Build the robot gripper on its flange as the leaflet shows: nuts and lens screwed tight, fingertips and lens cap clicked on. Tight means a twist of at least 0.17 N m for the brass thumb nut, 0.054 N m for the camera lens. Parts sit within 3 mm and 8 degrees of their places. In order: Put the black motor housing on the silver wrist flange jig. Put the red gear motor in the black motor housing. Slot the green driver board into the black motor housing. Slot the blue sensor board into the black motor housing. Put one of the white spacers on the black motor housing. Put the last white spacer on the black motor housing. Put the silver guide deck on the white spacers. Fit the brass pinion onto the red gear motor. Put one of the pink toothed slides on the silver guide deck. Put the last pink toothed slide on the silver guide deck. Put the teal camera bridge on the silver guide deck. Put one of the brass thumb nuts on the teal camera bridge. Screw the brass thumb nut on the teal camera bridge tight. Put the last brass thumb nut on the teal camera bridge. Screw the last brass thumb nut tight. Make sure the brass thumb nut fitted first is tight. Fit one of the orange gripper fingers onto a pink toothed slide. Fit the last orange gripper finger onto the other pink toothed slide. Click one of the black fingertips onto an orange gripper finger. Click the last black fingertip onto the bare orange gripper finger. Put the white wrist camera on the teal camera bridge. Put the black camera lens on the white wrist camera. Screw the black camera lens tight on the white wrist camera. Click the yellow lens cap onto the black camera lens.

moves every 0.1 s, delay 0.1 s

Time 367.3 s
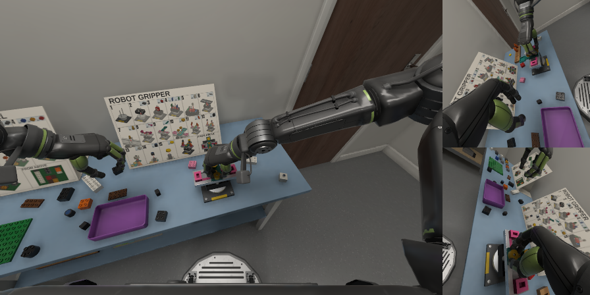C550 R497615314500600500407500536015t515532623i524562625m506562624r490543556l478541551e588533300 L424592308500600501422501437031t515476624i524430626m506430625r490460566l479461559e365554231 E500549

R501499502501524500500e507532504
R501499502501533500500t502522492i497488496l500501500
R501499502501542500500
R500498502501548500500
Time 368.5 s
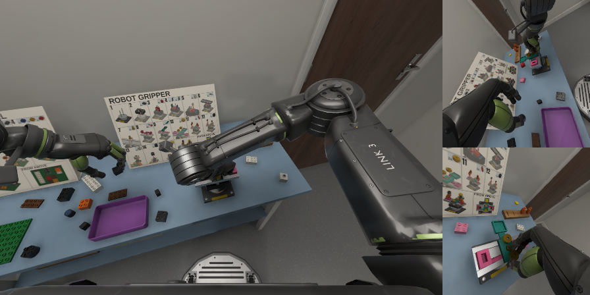C550 R496615314500600500570500572016t512532623i524562625m506563625r490543556l478542551e550547310 L425592308500600501422501437031t515476624i524430626m506430625r490460566l479461559e366554231 E500549

R502497500500512499500t505520493
Rt506517495i498492497m500492497
Rt506518494i498491497
Rt506516495i498492497m500493497
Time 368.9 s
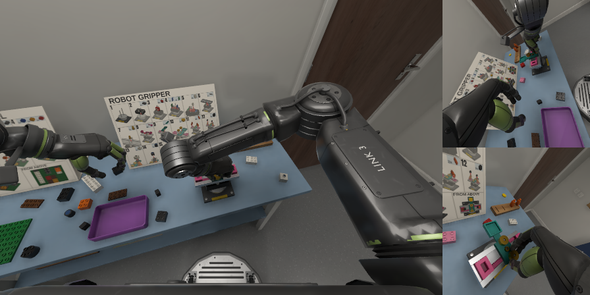C550 R496615314501600500577499564016t513531624i524562625m506563625r490543556l478542551e549548310 L425592308500600501422501437031t515476624i524430626m506430625r490460566l479461559e366554231 E500549

R501497500500485500500t502508498i500496499m500497499e504485499
R501497500500464500500t499500500i500501500m500501500e515474498
R502497500501452499500t499498500i500503500m500503500
R502497500500450499500t498496499i500505500m500505500e537489498
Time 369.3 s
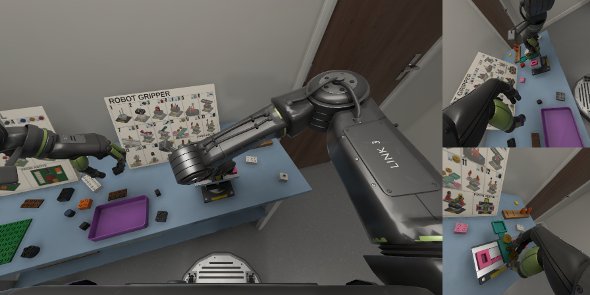C550 R496615315500600501542499591020t513529624i524563625m506564625r490543556l478542551e555540309 L425592308500600501422501437031t515476624i524430626m506430625r490460566l479461559e366554231 E500549

R502497500500449499500i500505500m500504500
R503498500500448499500m500502500
R502499499500453499500e545492491
R502501499500460500500
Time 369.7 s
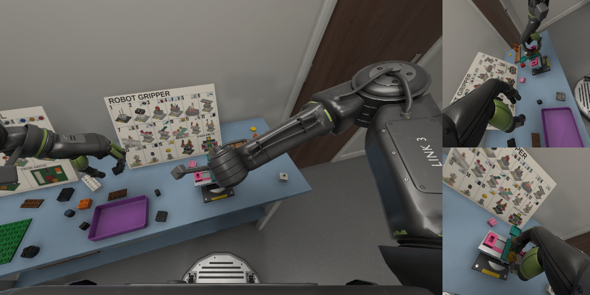C550 R496614315501600501478499598027t512526623i524567625m506568625r490543556l478542551e570538307 L425592308500600501422501437031t515476624i524430626m506430625r490460566l479461559e365554231 E500549

R501502499500473500500
R501501499500488500500
hold
hold
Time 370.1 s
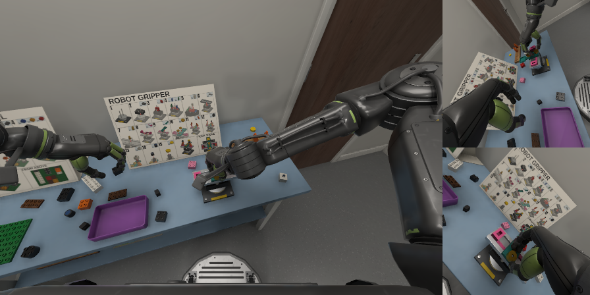C550 R496615315500600501448499586026t512526623i524568625m506567624r490543556l478542551e580537304 L424592308500600501422501437031t515476624i524430626m506430625r490460566l479461559e365554230 E500549

Rt503500501i500498500m501500501r500498505l501498504
Rt503502501i500496500m501497501r500497510l501497509
Ri500496500
Rt502499500i500498500m500499500
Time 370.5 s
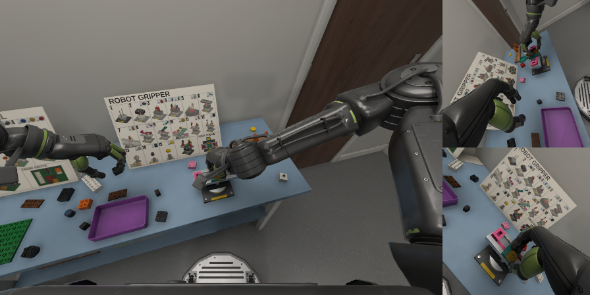C550 R496615314500600501448499586024t514526624i524565625m506565625r490541563l479539557e580537304 L424592308500600501422501437031t515476624i524430626m506430625r490460566l479461559e365554230 E500549

Rt502506499i500498499m500499499r500500501l500500501
Rt502516496i499494498m499495497r500500497l500500497
Rt503525492i498490497m499490496l501500497
Rt503525491r500500497
R500498501501501501500t504525491i499489496m500491497r500500497l501501497
